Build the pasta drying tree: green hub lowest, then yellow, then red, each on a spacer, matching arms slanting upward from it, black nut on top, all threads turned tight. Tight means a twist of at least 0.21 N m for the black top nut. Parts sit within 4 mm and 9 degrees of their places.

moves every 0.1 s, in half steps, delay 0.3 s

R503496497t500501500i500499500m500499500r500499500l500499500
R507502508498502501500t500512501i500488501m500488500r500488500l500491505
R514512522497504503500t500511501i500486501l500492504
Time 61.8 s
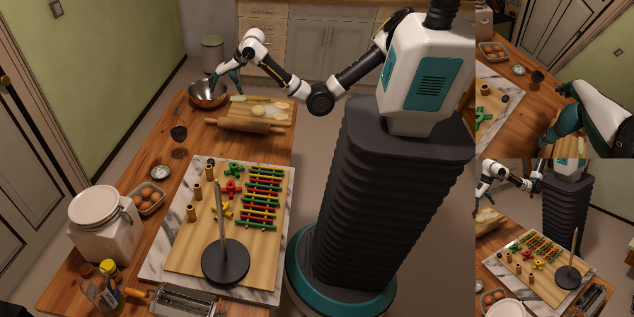C543 R485661515500600500402500519096t515488623i521606624m504606625r487607622l472604602e570656488

R528526545492508507500t500514501i500487501m500488500r500489500
R538536565488514508500t500513500i500488500m500488500r500488500l501489503
R546544577485518510500t500512500i500489500m500488500r500488500l500487502
R549548584482520513500t500512500i500490500m500488500r500488500l500489501
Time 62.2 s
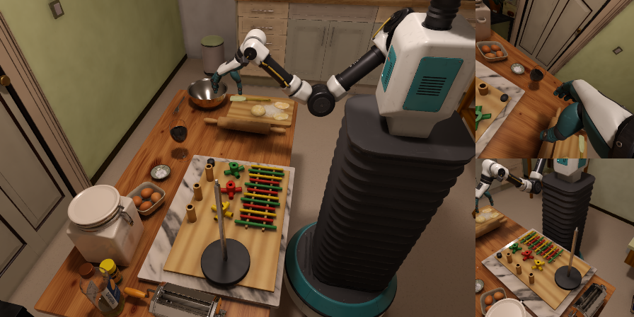C543 R487663518498600498402499521080t515499624i521593625m504595625r488596622l472596607e571657490

R551550586479520513500t500505500i500499500m500499500r500494500l500496499
R551550586479522513500t501518498i500492499m500496499r500495500l500498499
R551552586481522511500t500501500i500498500m500499500l500499500
R551552586482522513500t501514498i500489499m500492499
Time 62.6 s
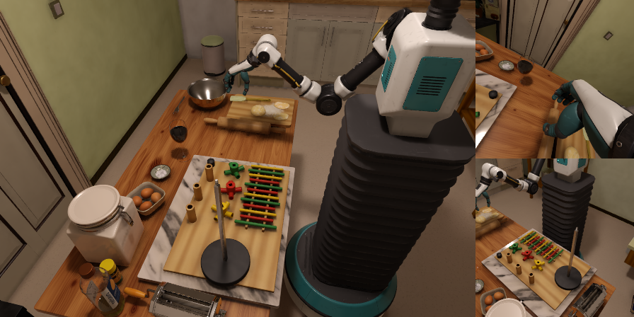C543 R496673535490599487406495533052t515513625i521580626m504581625r488581622l473581610e584667506

R552552587481522514500t499494500i500501500m500497500
R552552587481522514500t500495500
R548550583482520513500
R544544575485518510500
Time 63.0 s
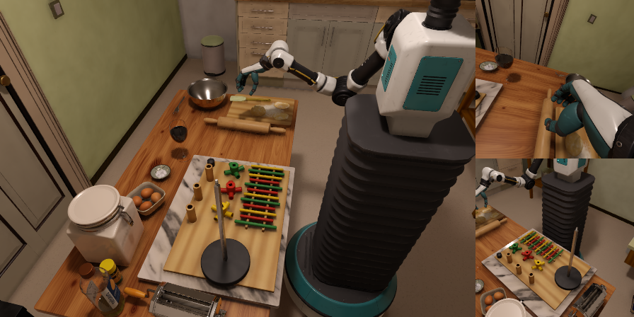C543 R505684553478595476413492548036t516524624i521573625m504577625r488578622l473580609e605671527

R537536561488514508500
R525526541492508507500
R514514522497504503500
R505504509
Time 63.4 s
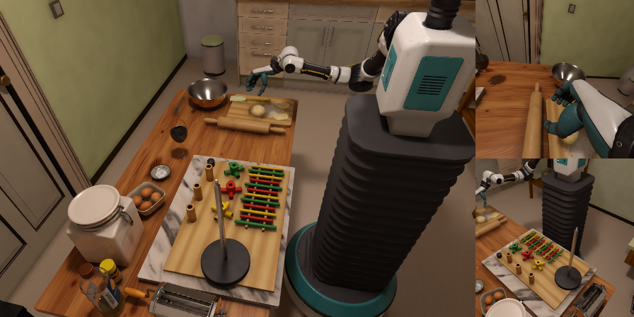C543 R515694569467589468421492561045t515517624i521577625m504577625r488578622l473580609e625666544

hold
hold
R500496497
B500501501
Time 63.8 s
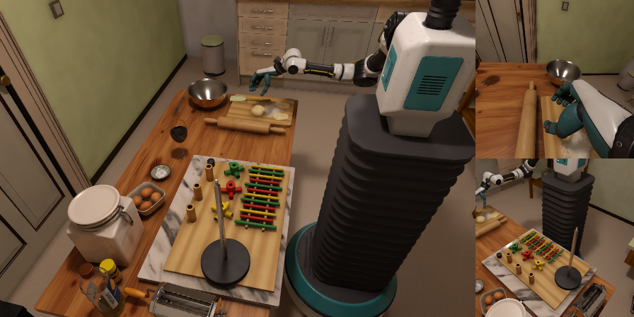C543 R517697574464587467423493563045t515517624i521577625m504577625r488578622l473580609e630663548

B502506506
B504516516
B506527526
B508537536
B510546544
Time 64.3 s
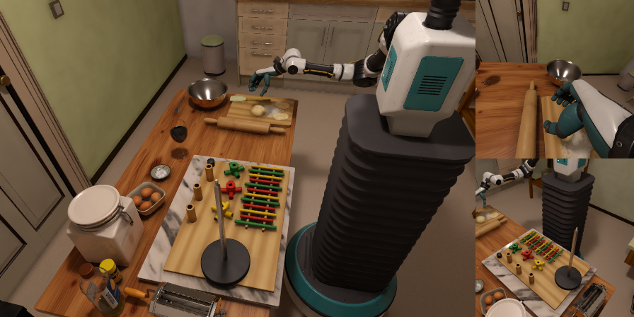C543 R516697573464587466422492563045t515517624i521577625m504577625r488578622l473580609e629663547

B511553551
B511559557
B512562561
B512563563
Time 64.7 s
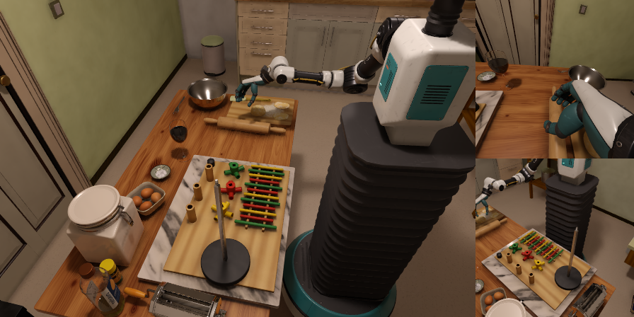C543 R498697546468587463416492554045t515517624i521577625m504577625r488578622l473580609e613663532

B512564563
B512562561
B512560559
B510554553
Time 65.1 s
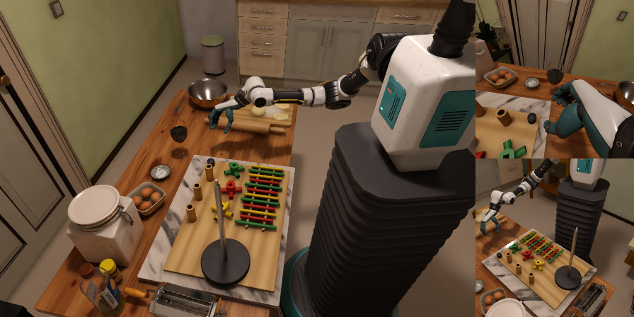C543 R473697495476587458408493538045t515517624i521577625m504577625r488578622l473580609e589663503

B509547546
B508539538
B507530529
B504519519
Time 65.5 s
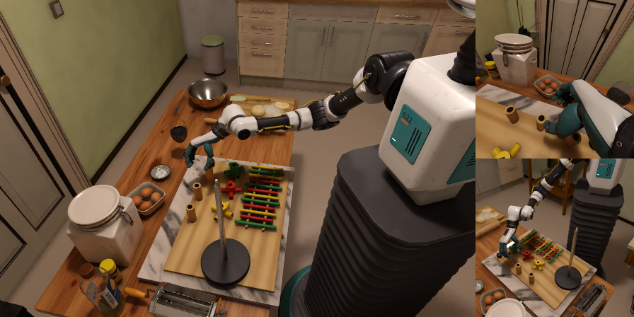C543 R459697442484587454402493521045t515517624i521577625m504577625r488578622l473580609e571663471

B502508508
hold
hold
hold
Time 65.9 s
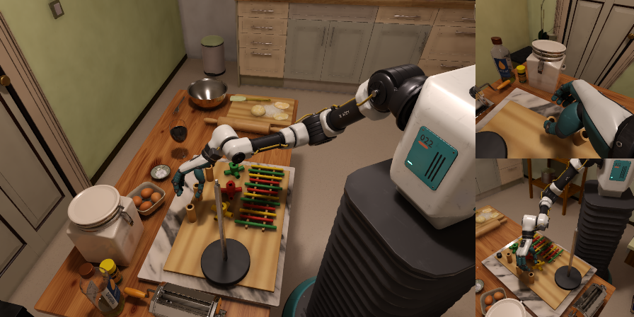C543 R455697414488588453401492512045t515517624i521577625m504577625r488578622l473580609e564663454

hold
hold
hold
hold
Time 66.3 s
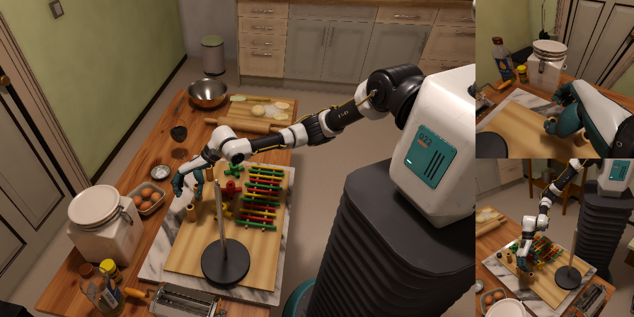C543 R455697415488587453401493512045t515517624i521577625m504577625r488578622l473580609e564663453

hold
hold
hold
Ri500501500
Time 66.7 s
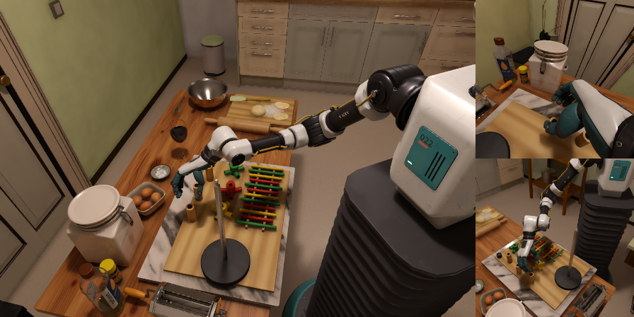C543 R455697414488587453401492511045t515517624i521577625m504577625r488578622l473580609e564663453

Rt500495501i500507501m500503501r500496499
Rt499485502i501517502m501512502r501479490l501489499
Rt500477500i502520500m502522501r502465470l504470487
Rt500477498i502518499m502524500r502468455l506461466
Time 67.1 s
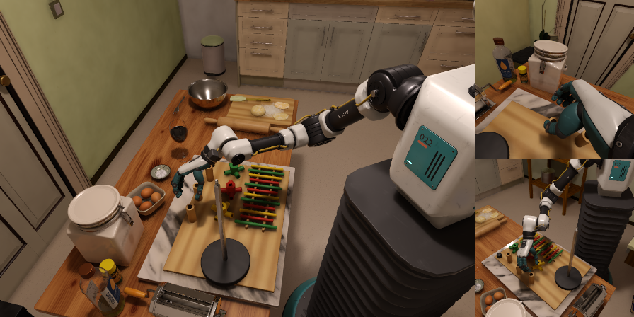C543 R455697414488587453401492511046t515516624i521578625m504577625r488578622l473580609e564663453

Ri502513497m501517498r502484460l504473458
Rl502490468
hold
Rr500500498
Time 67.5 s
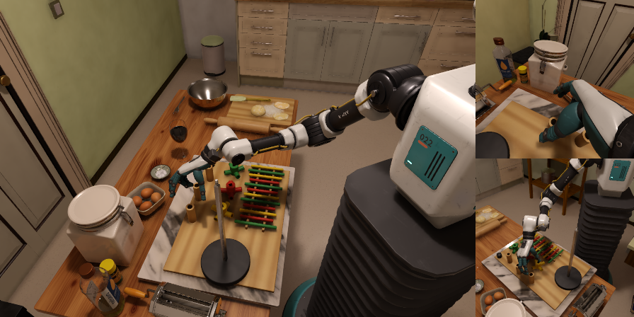C543 R455697414488587453401492511095t515491624i523601625m506601626r490540583l478542586e564663453

Rr500501496l500501496
hold
Rr500500498
Rt500505501i500497501m500497500
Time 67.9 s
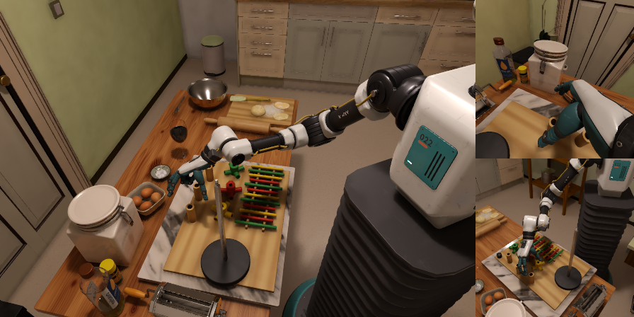C543 R455697414488587453401492511096t515488623i524606624m506606625r490539569l479538563e564663453

R498504501499498498500t500516501i500484501m500487500
R494514505497494497500i500484501m500487500
R488522508493488495500t500512500i500488500m500487500
R488524510490482495500t500513500i500488500m500487500
R486522512489480494500t500508500i500488500m500488500
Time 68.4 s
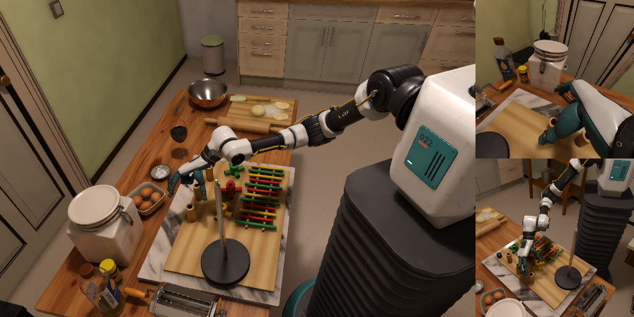C543 R455698414488587453401493511092t515494624i524600625m506602625r490540567l478539560e564663453

R488520510491482492500t500507500i500494500m500489500
R490518506492486494500t500504500i500496500m500495500
R494516505495490497500t500504500m500497500
R497508503t500500501i500499500m501500500
